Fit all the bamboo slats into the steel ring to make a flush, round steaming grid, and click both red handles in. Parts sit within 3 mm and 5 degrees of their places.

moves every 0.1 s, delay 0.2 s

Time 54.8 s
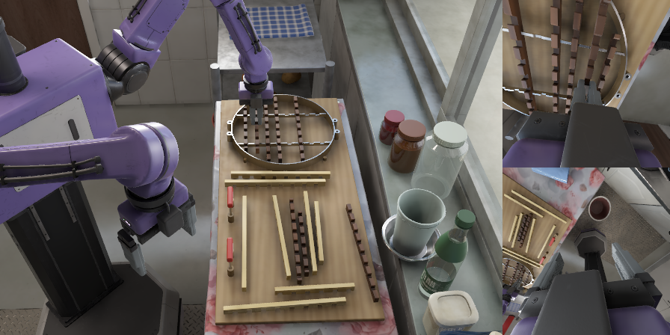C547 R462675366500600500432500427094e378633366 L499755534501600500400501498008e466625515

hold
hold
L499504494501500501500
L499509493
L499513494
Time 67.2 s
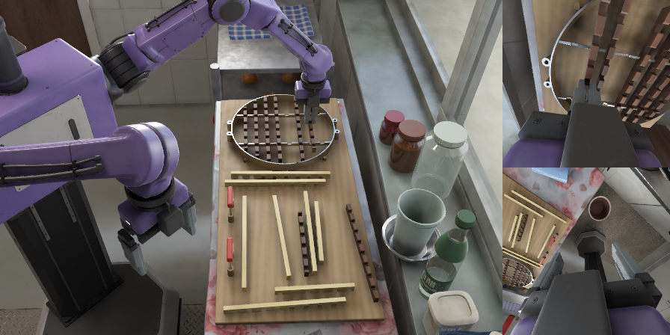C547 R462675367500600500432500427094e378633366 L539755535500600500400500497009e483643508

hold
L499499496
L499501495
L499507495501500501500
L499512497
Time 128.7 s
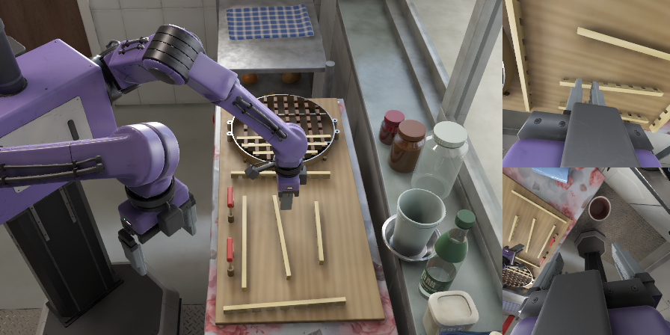C547 R462675366500600500432500427094e379633367 L517755448500600501505501400018e459640446

L498504435e501508495
L498504435e503512494
L498505434499499500500e503516492
L497505434e504520491
L497506434e506524491
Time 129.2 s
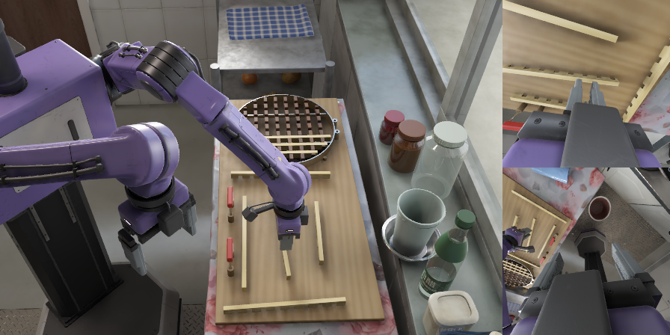C547 R462675366500600500432500427094e378633367 L516756419499600500506501400018e458645442

L497507439499499499500e507527490
L498507446e505529489
L498507458e503526491
L499506471500499500500
L499505483
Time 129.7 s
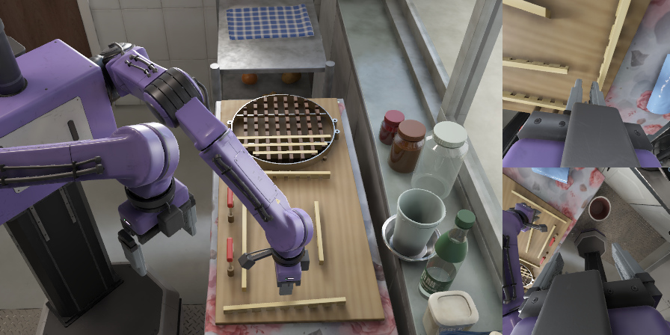C547 R462675366500600500432500427094e378633367 L515758395500600500507500400018e460655438

hold
L500502497
hold
hold
hold
L500504501
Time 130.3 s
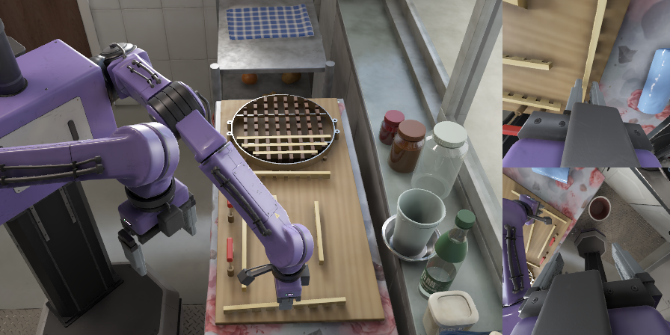C547 R462675366500600500432500427094e378633367 L514760389500600500508500400018e461662436

L501508501499500500500
L501511501
L501511500
L500508500
hold
hold
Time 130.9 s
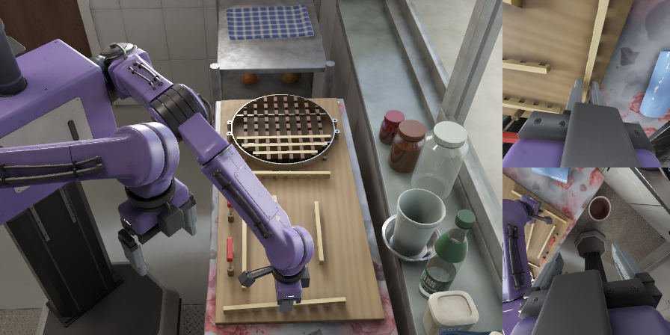C547 R462675366500600500432500427094e378633367 L515763389500600499508500400018e461664436

hold
L500500500500500500482
hold
hold
hold
hold
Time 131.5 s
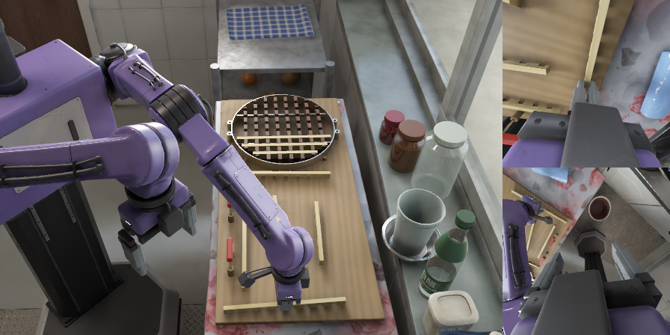C547 R462675366500600500432500427094e378633367 L515763389500600499508499400009e462664436

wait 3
L500491499
L500480501
L500472509
L500470521
L500465533
L501461542
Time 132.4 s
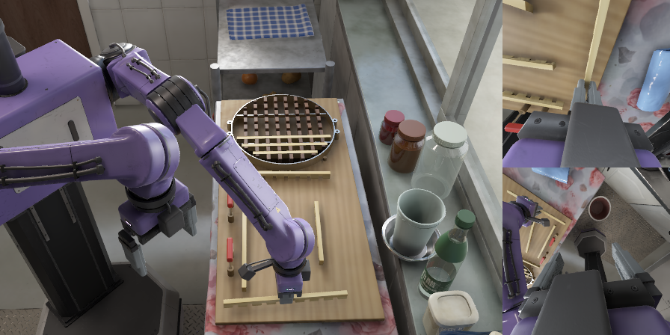C547 R462675366500600500432500427094e379633367 L515755392500600499508499400008e460655438

L501468551501501500500
L501480558
L501492563
L502498565
L502501566501501500500
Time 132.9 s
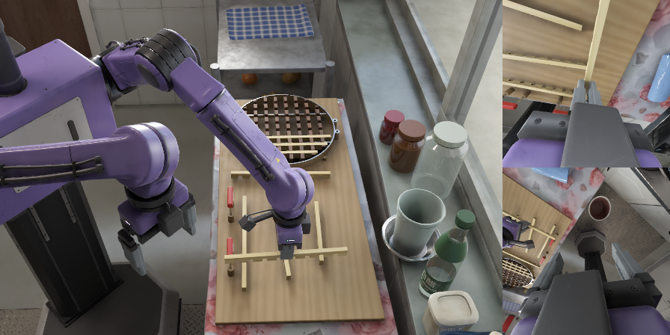C547 R462675366500600500432500427094e379633367 L515742415500600499507499400008e457637448

L502501566e505480527
L501501566e505482528
L501501566e507484529
L501501566500501500500e508486532
L502501566
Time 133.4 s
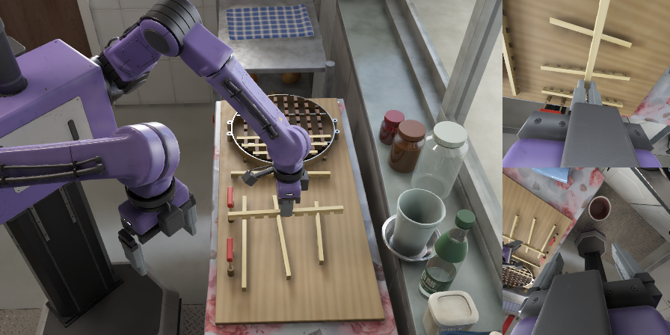C547 R462675366500600500432500427094e379633367 L516742445500600499506499400008e460627461

L502501566
L501502566501501501500
L501505565
L501509565
L502512564
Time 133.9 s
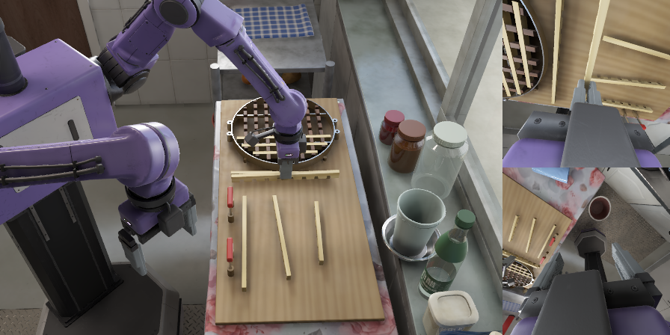C547 R462675366500600500432500427094e378633367 L517743472500600499505499400008e464623474

L502513564501501500500
L502512565
L501512565
L501512565
L502512563501501499500
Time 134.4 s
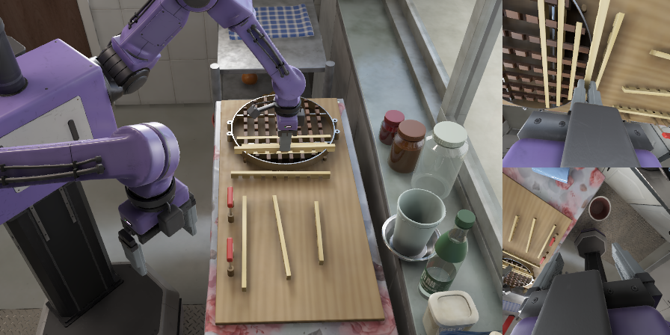C547 R462675366500600500432500427094e378633367 L518748501499600499503499400008e470625491

L502511557
L501509547
L501509532
L500508517
L500506504
